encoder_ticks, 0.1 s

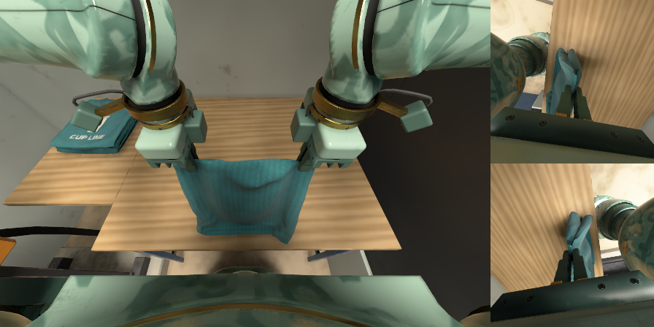R joints 114 36 -84 133 144 -112 45, 326 -112 311, 6 2 -100, -100 1 -6, 6. L joints 116 34 -86 132 143 -110 44, 327 103 307, 5 -1 -100, 100 0 5, 7. Torso joints 319. Base. Head 0 55. Camera 146 0 564, 57 0 -82, 0 -100 0
3345,2462,1096,3562,3683,769,2562,6,3363,2438,1067,3548,3670,797,2546,7,319,0,0,2048,2049,2673

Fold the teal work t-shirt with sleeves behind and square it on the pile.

3283,2463,1085,3537,3608,760,2534,7,3306,2438,1053,3522,3596,792,2519,6,321,0,0,2048,2049,2672
